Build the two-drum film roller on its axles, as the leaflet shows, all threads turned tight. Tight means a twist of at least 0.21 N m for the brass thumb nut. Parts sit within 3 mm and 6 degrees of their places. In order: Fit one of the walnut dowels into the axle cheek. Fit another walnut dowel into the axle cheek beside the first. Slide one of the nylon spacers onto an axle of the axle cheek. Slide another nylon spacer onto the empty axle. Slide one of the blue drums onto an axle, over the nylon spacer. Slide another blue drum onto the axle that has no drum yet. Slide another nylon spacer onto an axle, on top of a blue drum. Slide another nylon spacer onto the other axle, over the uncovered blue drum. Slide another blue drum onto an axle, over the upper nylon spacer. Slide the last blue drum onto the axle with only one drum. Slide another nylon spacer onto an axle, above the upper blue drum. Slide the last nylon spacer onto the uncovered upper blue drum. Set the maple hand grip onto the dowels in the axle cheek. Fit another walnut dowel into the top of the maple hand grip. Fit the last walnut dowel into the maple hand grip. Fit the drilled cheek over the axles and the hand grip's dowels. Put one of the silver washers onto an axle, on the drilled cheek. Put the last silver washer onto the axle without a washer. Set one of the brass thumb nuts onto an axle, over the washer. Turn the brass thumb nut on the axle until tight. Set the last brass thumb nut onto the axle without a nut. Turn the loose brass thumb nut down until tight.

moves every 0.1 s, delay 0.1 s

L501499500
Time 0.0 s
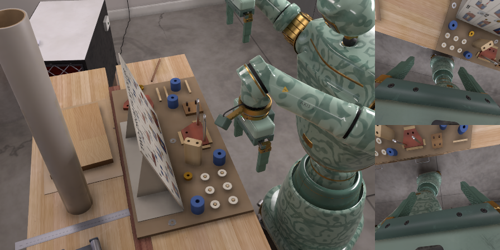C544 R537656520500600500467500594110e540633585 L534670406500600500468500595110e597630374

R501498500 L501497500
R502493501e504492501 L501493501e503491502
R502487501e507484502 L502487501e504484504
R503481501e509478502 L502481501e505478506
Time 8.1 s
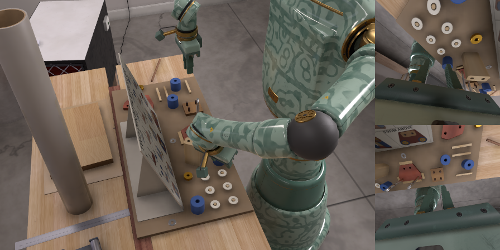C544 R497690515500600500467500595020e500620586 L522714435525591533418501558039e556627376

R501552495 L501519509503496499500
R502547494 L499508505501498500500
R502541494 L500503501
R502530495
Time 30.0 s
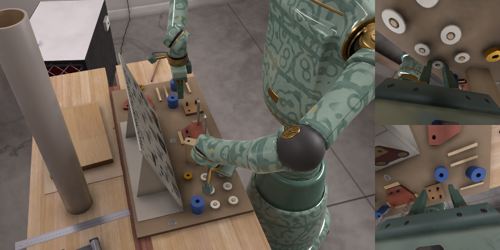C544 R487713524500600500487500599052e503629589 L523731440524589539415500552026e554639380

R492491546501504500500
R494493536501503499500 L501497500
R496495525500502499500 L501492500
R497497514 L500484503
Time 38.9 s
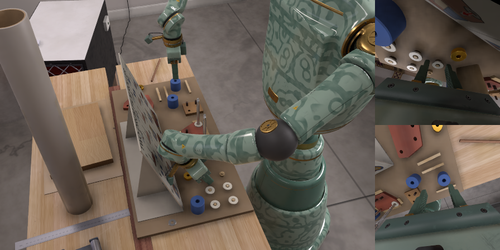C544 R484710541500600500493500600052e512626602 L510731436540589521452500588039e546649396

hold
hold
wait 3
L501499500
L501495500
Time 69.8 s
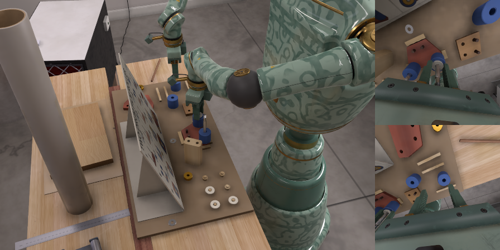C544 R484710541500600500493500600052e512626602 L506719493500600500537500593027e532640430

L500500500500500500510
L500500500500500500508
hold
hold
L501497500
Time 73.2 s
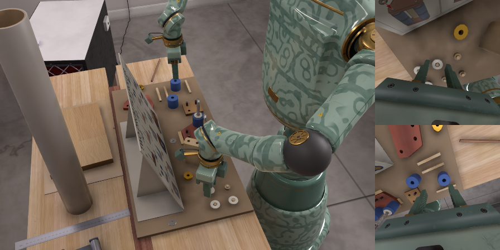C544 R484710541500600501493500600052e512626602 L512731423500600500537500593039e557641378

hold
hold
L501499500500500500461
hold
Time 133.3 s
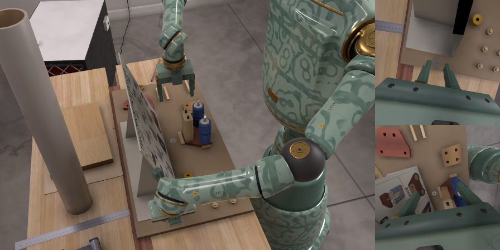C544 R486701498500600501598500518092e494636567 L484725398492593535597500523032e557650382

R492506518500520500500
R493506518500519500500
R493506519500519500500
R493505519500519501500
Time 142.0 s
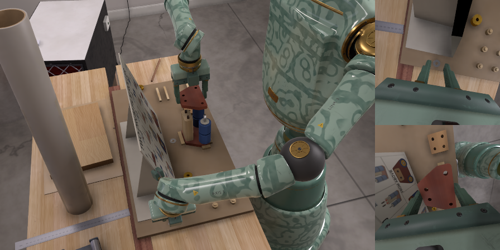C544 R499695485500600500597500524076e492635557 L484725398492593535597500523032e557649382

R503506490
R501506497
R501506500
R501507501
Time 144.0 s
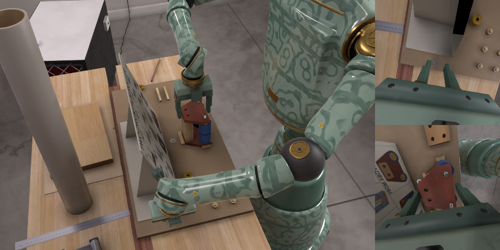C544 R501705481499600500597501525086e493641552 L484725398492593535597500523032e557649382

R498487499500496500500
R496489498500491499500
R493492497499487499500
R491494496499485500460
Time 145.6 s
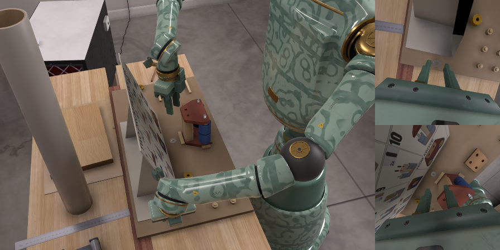C544 R483699479505600498541500591032e491631550 L484725398492593535597500523032e557649382

R494512497499481499500
R495513497500481499500
R496514497500481500500
R497515496500482500500
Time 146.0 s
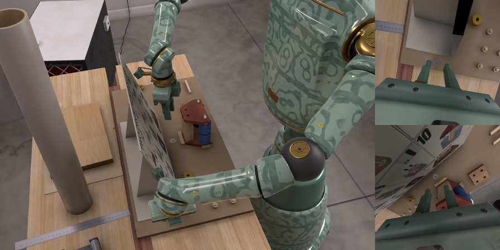C544 R481704478507600499517500599032e491632547 L484725398492593535597500523032e557649382

R497516496500482499500
R497515496500482499500
R498514496500484499500
R499511497500487499500
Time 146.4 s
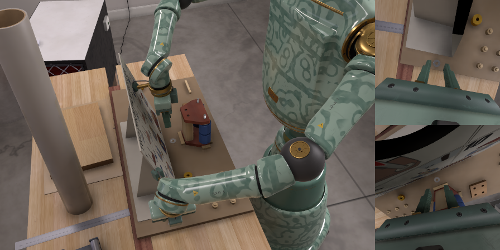C544 R479711476508600501490500600032e492634543 L484725398492593535597500523032e557649382

R499507498500491500500
R499504499500495500500
hold
hold
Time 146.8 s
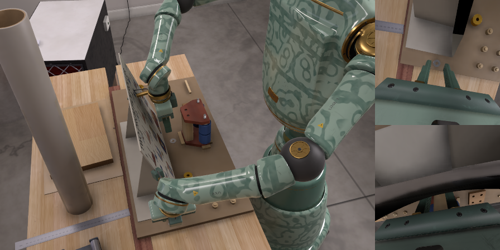C544 R479714475509600503476500597032e493636540 L484725398492593535597500523032e557649382

hold
R503505501
R506512502
R511520503
R513526503499500501500
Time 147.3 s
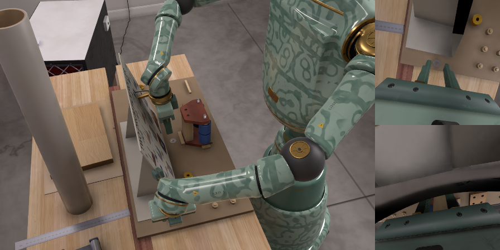C544 R480718476509600503476500597032e493639540 L484725398492593535597500523032e557649382

R510529502
R506526501
R503520501
R501513501
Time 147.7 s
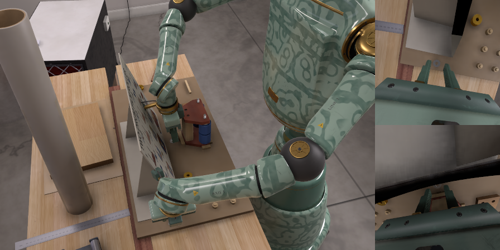C544 R484728476508600502476500597032e495644539 L484725398492593535597500523032e557649382

R500506500
hold
hold
R501501500500500500468
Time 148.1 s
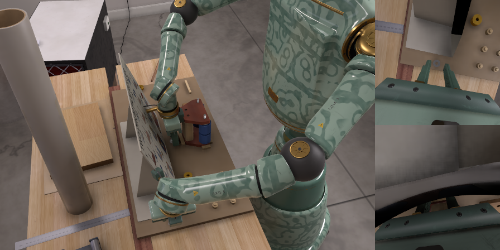C544 R484732476508600502476500597032e495646539 L484725398492593535597500523032e557649382

hold
hold
hold
hold
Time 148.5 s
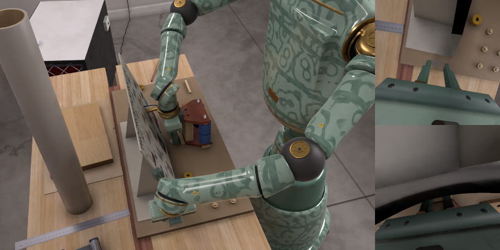C544 R484732476508600502476500597020e495646539 L484725398492593535597500523032e557649382

hold
R500500501
R500495501
R500487500
R499474501
R498463502
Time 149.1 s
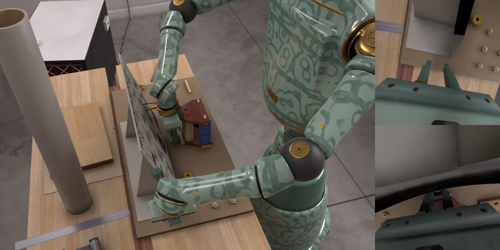C544 R483726476508600502476500597020e494643540 L484725398492593535597500523032e557649382

R498455506500501499500e492476513
R500452509e493474517
R503452512500502499500e494473518
R509454515e496472520
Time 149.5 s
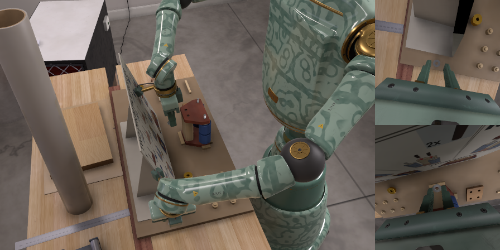C544 R483707480508600501477501597020e491631548 L484725398492593535597500523032e557650382

R521465518e499480524
R531475520501499500500
R536485521
R535492519501499499500
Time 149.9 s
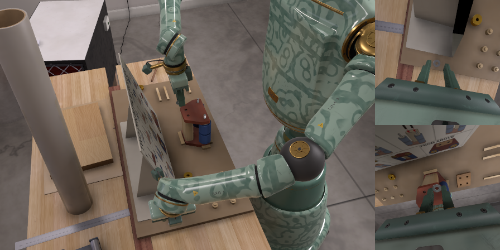C544 R495696487507600501477500597020e491625557 L484725398492593535597500523032e557649382

R527496514500499499500
R517498508500499499500
R509500504
hold
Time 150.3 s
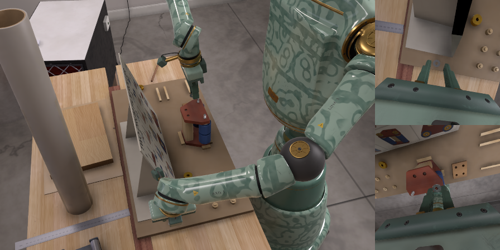C544 R503695491508600501476501597020e492624561 L484725398492593535597500523032e557649382

hold
R500499500
R501500500
R506503502
R512507504
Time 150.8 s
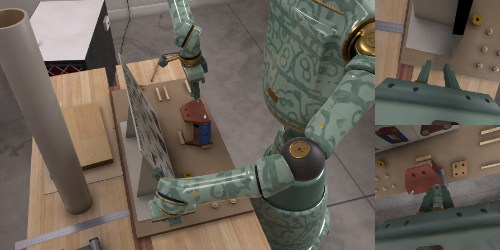C544 R504695492508600502476500597020e492625561 L484725398492593535597500523032e557649382

R509507503
R504507501
R501507500
R501507500
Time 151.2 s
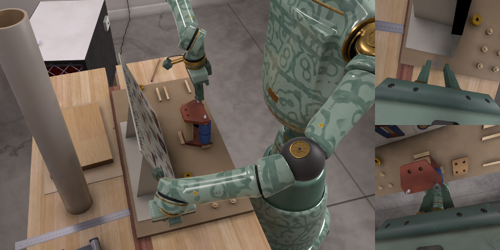C544 R506698492508600502476501597020e492626561 L484725398492593535597500523032e557649382

R500507500
R500507500
R500506500
R501506500
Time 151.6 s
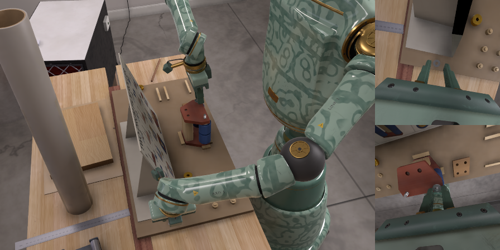C544 R506701492508600502476501597020e492628561 L484725398492593535597500523032e557649382

hold
hold
hold
hold
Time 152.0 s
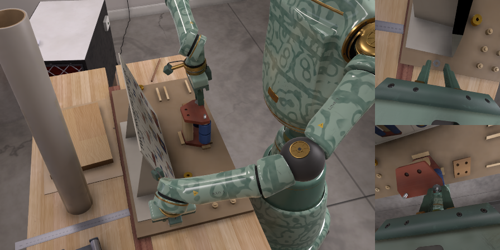C544 R506703492508600502476501597020e492629561 L484725398492593535597500523032e557649382

R500500501500500500510
R500500501500500500509
hold
hold
R501496500 L500501502
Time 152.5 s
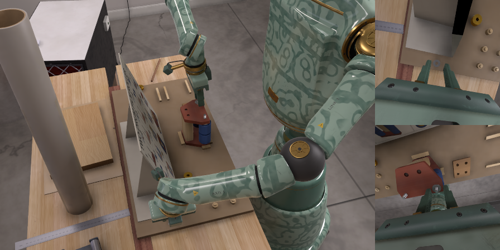C544 R506703493508600502476501597029e492629561 L484725398492593535597500523032e557649382

R501491500 L499505506
R497485503500501500511 L499510507
R490481508500504500500 L500516505
R481485517500507501500 L500517503
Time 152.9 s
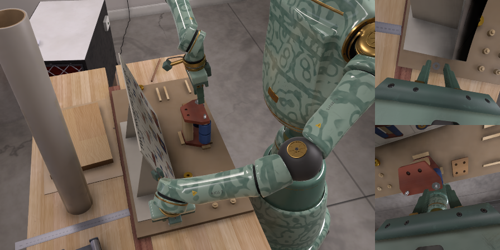C544 R504697494508600501478501598040e492626563 L484729400492593535597500523032e556652385

R472497526500510501500 L500514501
R466509532500512501500 L500508501
R464517535500513502500
R465519534500512502500 L501503500500500500469
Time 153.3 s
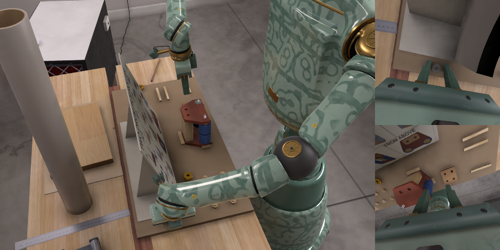C544 R493698505507600500492501600040e495625573 L484732400492593535597500523032e555654387

R464520534501512502500
R463521535501513502500
R464521535501513502500
R464521535500512502500
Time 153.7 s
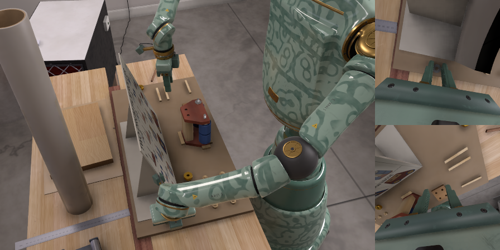C544 R477707519505600499511500599040e499628583 L484732400492593535597500523020e555654387

R464520534500512502500
R464520534501512502500 L500499500
R464521535501513503500 L500491500
R465519533501512503500 L503483498
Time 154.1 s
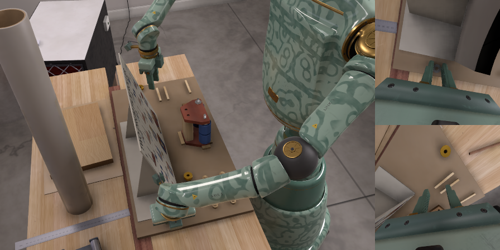C544 R460717536502600499530500595040e502633587 L484731400492593535597500523020e555653386

R469517531501511502500 L511479494e513486478
R475514523501509502500 L520479494500500500500
R483510515501506502500 L528478497
R491505508500503501500 L530478510
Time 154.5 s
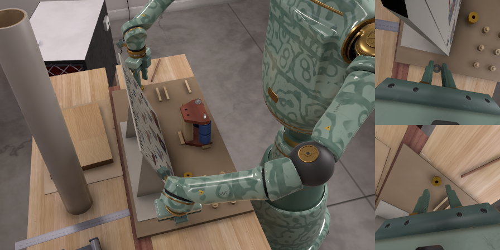C544 R450723546501600500542500591040e502636586 L489724398491594534597501523020e560649378

L527478528
L521478543
L515479550
L511480553
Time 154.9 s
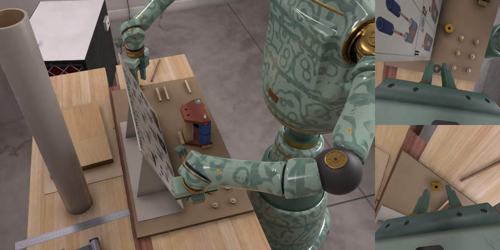C544 R449724547500600500544500590040e502637585 L500715411491594534597501523020e570644369

L509481553
R500499500 L508482554e483491508
L508482554
L508481554
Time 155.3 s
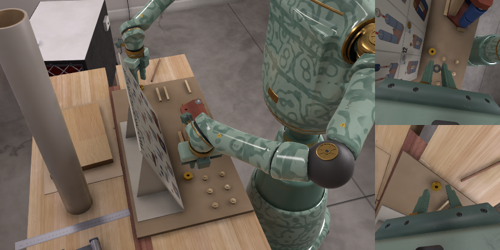C544 R449724547500600500544500590040e502637585 L503707433492593535597500523020e566640371

L508482553
L507483554500500500500
L507483554
L507485552
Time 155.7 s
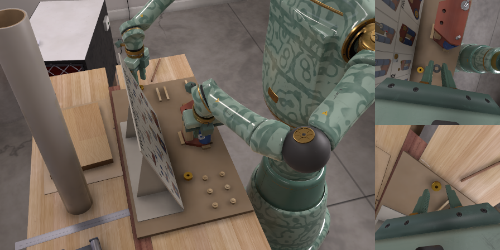C544 R449724547500600500544500590040e502637585 L507699458492594534597500523020e553636381

L507489549
L506493539
L505497527
L503499515
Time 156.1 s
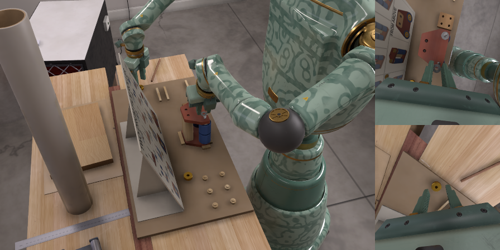C544 R449724548500600500544500590040e502637585 L509696474492594534597500523020e545635389

hold
hold
hold
L501502499
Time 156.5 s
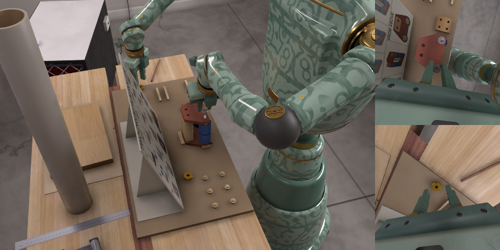C544 R449724547500600500544500590040e502637585 L510696476492593535597500523020e544635392

L501505498
L501506498
L500506499
L500507500
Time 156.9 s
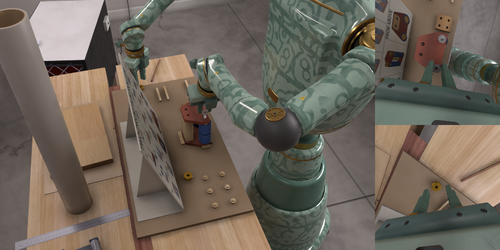C544 R449724547500600500544500590040e502637585 L510698476492593535597500523020e544636391

L500507500
L501507500
L501507500
L500507500
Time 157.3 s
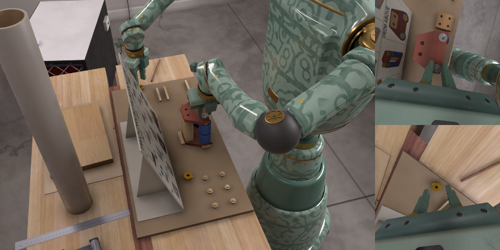C544 R449724547500600500544500590040e502637585 L510701476492593535597500523020e545638392

L500506500
hold
hold
hold
L501500500500500500510
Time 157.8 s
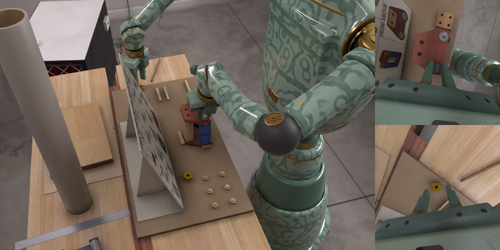C544 R449724547500600500544500590040e502637585 L510703476492593535597500523020e545640392

L501500500500500500509
hold
hold
R500502499 L500497500
R500505499 L500491500
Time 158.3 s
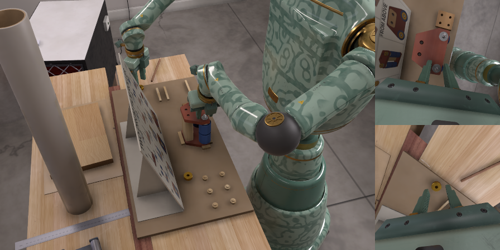C544 R449724547500600500544500590040e502637585 L510703476492593535597500523029e545640392

R499510499 L501486496499498500500
R500514499 L503486488497494499500
R500514499 L504492477495490498511
R500511499 L505500464493487498500
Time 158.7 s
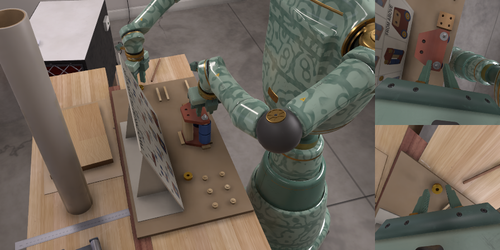C544 R448729547500600500544500590040e501640583 L511698472491594532596500529032e546634389

R501507500 L505506457493485497500
L505510453492484496500
R501500500500500501460 L505512452492483495500
R500500500 L505513452492483495500
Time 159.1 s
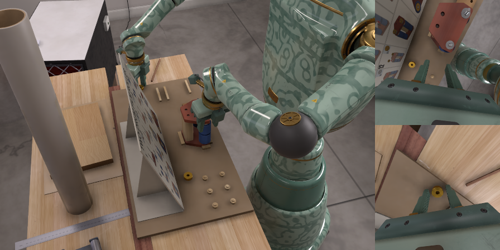C544 R448731547500600500544500590040e501641582 L512700456489597521588500547040e550632382

L505513452493483495500
L505514452493483494500
L505513454493484494500
L505512459494485494500
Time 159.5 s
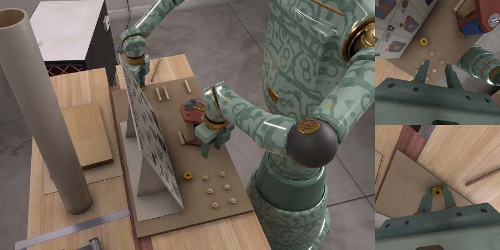C544 R448731547499600500544500590027e501641582 L514706436493599508574499567040e558630375

R500496500 L504509466495488495500
R500490500 L503506477497492497500
R503484497500499500500 L501503487498496498500
R508481493500496500500 L501501495499498499500
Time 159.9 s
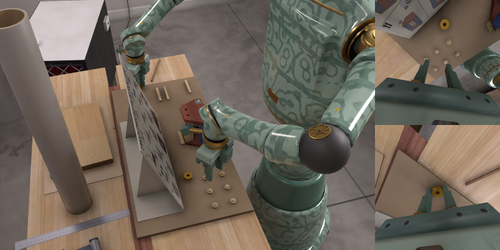C544 R448729547499600500543500590027e501639584 L515711421500600501560500580040e562630371

R515480485500491500500
R523479476500486499500
R530479469500483499500
R534478465500482499500
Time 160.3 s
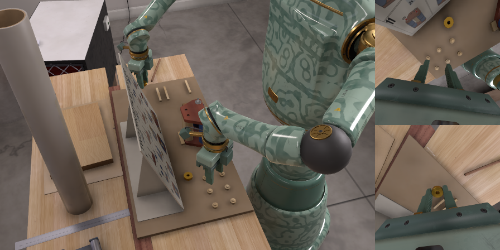C544 R456720539499600500529500596027e502634586 L515711420500600500560500580040e562630371

R535478464500481499500
R535478464500481499500
R535479464500481499500
R535478463500480500500
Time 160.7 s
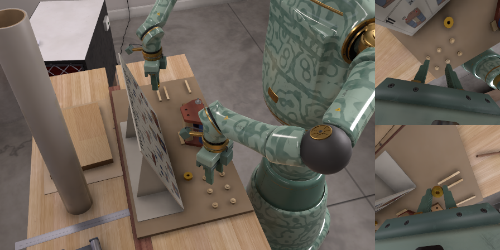C544 R468712526499600500505500600027e500630585 L515711420500600500560500580040e562630371

R536478463500480499500
R535479463500481499500
R535479464500481499500
R536479464499481500500
